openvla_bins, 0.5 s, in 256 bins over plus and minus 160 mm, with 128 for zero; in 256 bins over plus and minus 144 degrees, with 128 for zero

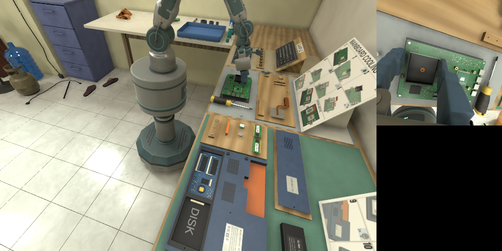R 302 -244 939, 20 81 55, -34 59 -74, 70. Base. Camera 1360, 2 -70 -72

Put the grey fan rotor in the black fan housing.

127 118 115 128 128 128 199 128 128 128
